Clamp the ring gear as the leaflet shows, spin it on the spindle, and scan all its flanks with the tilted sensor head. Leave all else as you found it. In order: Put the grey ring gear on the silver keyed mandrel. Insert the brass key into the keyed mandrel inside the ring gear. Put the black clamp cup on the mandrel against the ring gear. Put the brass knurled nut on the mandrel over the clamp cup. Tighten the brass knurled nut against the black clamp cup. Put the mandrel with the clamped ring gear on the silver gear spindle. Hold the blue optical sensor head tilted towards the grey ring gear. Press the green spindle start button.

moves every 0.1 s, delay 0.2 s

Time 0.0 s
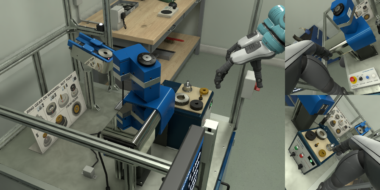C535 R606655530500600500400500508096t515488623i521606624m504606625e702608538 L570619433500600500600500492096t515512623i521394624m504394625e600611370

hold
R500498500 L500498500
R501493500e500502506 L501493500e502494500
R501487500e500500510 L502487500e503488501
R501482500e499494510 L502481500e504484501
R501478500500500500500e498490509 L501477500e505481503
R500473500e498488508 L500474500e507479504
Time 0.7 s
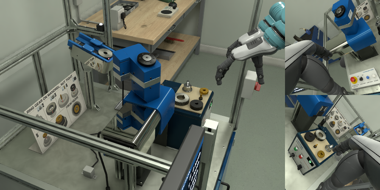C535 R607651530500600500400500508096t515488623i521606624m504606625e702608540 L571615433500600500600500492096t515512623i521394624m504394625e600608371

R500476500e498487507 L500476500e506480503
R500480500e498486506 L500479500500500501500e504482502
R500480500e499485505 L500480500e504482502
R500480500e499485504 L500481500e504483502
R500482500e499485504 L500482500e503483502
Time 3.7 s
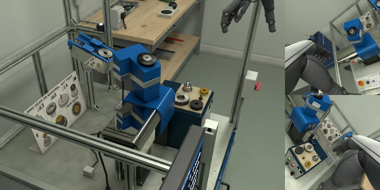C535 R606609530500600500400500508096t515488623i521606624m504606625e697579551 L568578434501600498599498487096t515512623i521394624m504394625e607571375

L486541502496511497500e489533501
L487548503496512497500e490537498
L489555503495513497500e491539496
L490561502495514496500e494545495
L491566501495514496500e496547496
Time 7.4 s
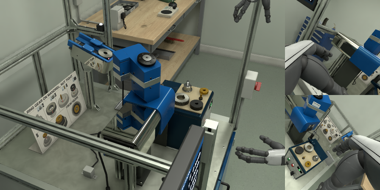C535 R606609530500600500400500508096t515488623i521606624m504606625e697579551 L590676429444525579582505556096t515512623i521394624m504394625e677676346

B528524500
B532527500
B528524500
B517515500
hold
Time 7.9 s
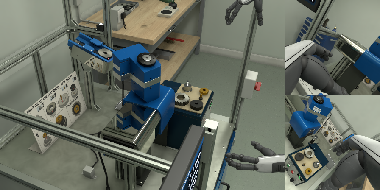C535 R592609519500600500400500508096t515488623i521606624m504606625e682579540 L576676419444525579582505557096t515512623i521394624m504394625e662676335

hold
hold
hold
hold
hold
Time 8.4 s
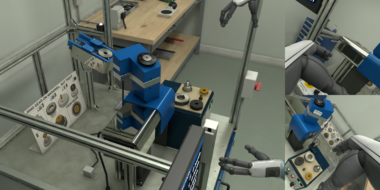C535 R591609518500600500400500508096t515488623i521606624m504606625e681579539 L575676418444525579582506556096t515512623i521394624m504394625e661676334

hold
hold
hold
hold
R500501500
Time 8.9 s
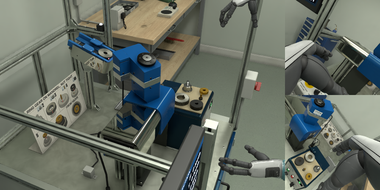C535 R590609518500600500400500508096t515488623i521606624m504606625e681579539 L574676418444525579582505556096t515512623i521394624m504394625e661676334

R498504500500499500500
R496509499501497499500e493510504
R493515498501496499500e489516506
R491520497501495499500e487521507
R489524496501493498500e483525507
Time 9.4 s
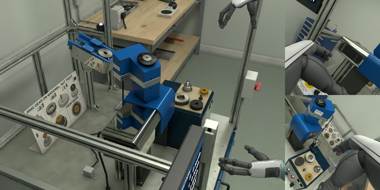C535 R590611518500600500400500506096t515488623i521606624m504606625e680581540 L574676417444525579582505556096t515512623i521394624m504394625e661676334

R488529494502492498500e478530506
R486534491502492498500e478536505
R485537487501491499500e476541503
R485540484501490499500e475546499
R484541480502490499500e473550495
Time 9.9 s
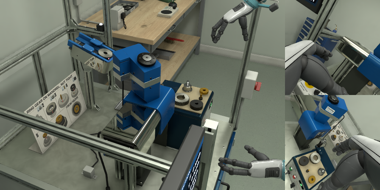C535 R584625515503600503400503494096t515488623i521606624m504606625e670595543 L574676417444525579582505557096t515512623i521394624m504394625e661676334

R484542476501490500500e474551490
R485542471501490500500e476551486
R488541468500490500500e478553480
R489539464500491501500e480554474
R491537462500492501500e483552470
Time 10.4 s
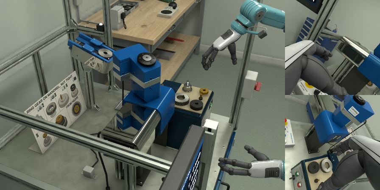C535 R574649502504600506404505474096t515488623i521606624m504606625e654627537 L574676417444525579582505557096t515512623i521394624m504394625e661676334

R493534460499493501500e485548466
R494531459499493501500e488545463
R496526460499494501500e490540461
R498522461499495501500e493536461
R499517463498496501500e495531461
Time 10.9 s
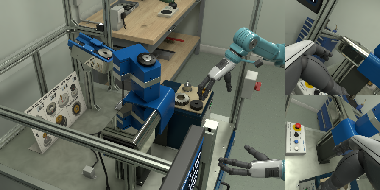C535 R570666483502600504408503462096t515488623i521606624m504606625e647648523 L574676417444525579582505557096t515512623i521394624m504394625e661676334

R501514466498497501500e497526463
R502511470499498501500e499521466
R502508474499498500500e499516470
R501506478e499512475
R501505483499499500500e500509481
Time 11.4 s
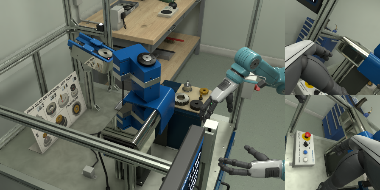C535 R570675463500600502411501455096t515488623i521606624m504606625e644666500 L574676417444525579582505557096t515512623i521394624m504394625e661676334

R501503489e501506487
R501501495
hold
R500500500
hold
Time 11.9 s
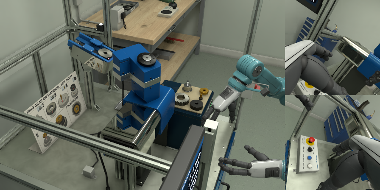C535 R570677457500600500411500454096t515488623i521606624m504606625e644668494 L574676417444525579582505557096t515512623i521394624m504394625e661676334

hold
R500500500 B500500498
B504500491
B510499478
B516498463
B521497451
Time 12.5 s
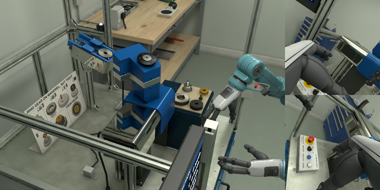C535 R570676459500600501410500456096t515488623i521606624m504606625e645668495 L574676419446525580583506555096t515512623i521394624m504394625e659676334

B526497442
B529497434
B530496430
B530496429
B530496430
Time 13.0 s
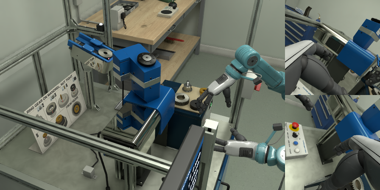C535 R570677483500600500403500476096t515488623i521606624m504606625e650668501 L565676444464525590593505536096t515512623i521394624m504394625e633676341

B528496434
B525497442
B521498451
B516498463
B510499476
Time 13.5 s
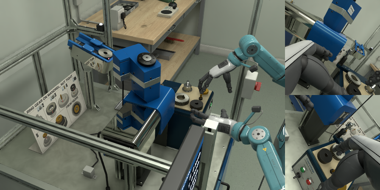C535 R577677510500600500400500501096t515488623i521606624m504606625e660668508 L562676474488525596599505511096t515512623i521394624m504394625e602676358

B504500490
hold
hold
hold
hold
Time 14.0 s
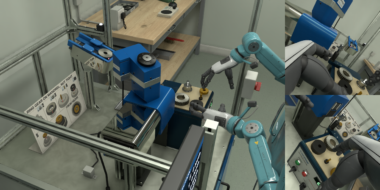C535 R580677516500600500400500507096t515488623i521606624m504606625e663668510 L563676480493525597600505505096t515512623i521394624m504394625e594676365

R484500501500493500500t500502501i500498501m500498500 L496511496496501501500t500498501i500502501m500502500
R469500501500486500500t500505501i500495501m500495500 L493522492493501503500t500496501i500505501m500505500
R461501501500483500500t500504501 L491527490491502504500t500496501
R462501501500483500500t500506501i500495501m500495500 L491525491492502503500t500494501i500506500m500505500
R463500501500484501500t500502500i500499500m500499500 L495515494495501502500i500502500m500501500
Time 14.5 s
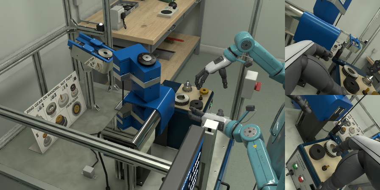C535 R569677517501600500400501490095t515492624i521601625m504602625e654665513 L561684478494533594600509503095t515509624i521399625m504398625e592675362

R463500501499484501500t500508501i500495501m500498500 Lt500488502i500507501m500503500
R463503502499484501500t500501500i500499500m500498500 L500501500499500500500t500498500i500502500m500501500
R465506502500484501500t500505501i500497500 Lt500492501i500507501m500504500
R468509501500485501500t500511501i500494501m500495500e472478504 Lt500504499i500497500m500501500
R473512501500487501500t500498500i500501500m500499500e476479504 Lm500501500
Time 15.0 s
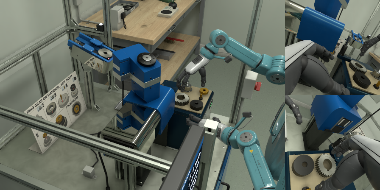C535 R552678517501600499407500464086t515497625i521597626m504599625e639657516 L559688476494538592599511502082t515500625i521405626m504401625e591675360

R484509501500492501500 Li500496499
Ri500504499
Rt500497499
Lt500501500
R500501500
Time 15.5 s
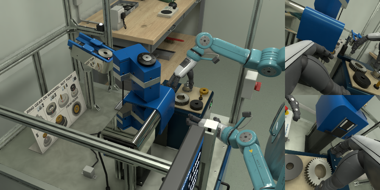C535 R542682518500600499414500449087t515496625i521598626m504598625e629649517 L559688476494538592599511502086t515503625i521403625m504402625e591675360

R500507500
R500514500
R500517499
R501517499
R501517499
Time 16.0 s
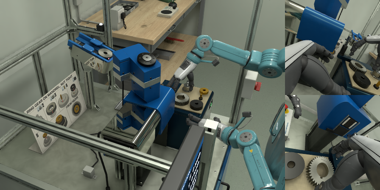C535 R542685518500600500414499450087t515496624i521598626m504598625e630650516 L559688476494538593599511502087t515504625i521402625m504402625e591675360

R501516499
R500510499
R500504500
hold
hold
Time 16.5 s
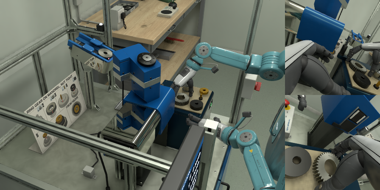C535 R543692517500600499414499450087t515496624i521598626m504598625e630652515 L559688476494538592599511502087t515504625i521402625m504402625e591675360

Rt500503500i500498500m500497500
Rt500509500i500492500m500492500
Rt500512500i500489500m500488500
Rt500510500i500489500m500489500
Ri500497500m500498500
Rt500517500i500491501m500496500
Rt501529498i499484500m500492499
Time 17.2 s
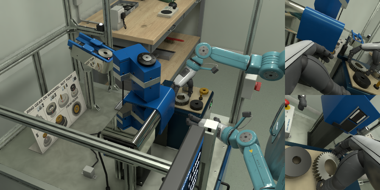C535 R543693517500600500414500450070t515505625i521590626m504590625e630652515 L559688476494538593599511502087t515504625i521402625m504402625e591675360

Rt501530497i499482500m500490499
R500498500t501531496i499479499m500488499
R500489501500501500500
R500478502500505500500
R501471505500516500500e508499509
R504472508500526500500
R506477513500530500500
R507483517500531500500
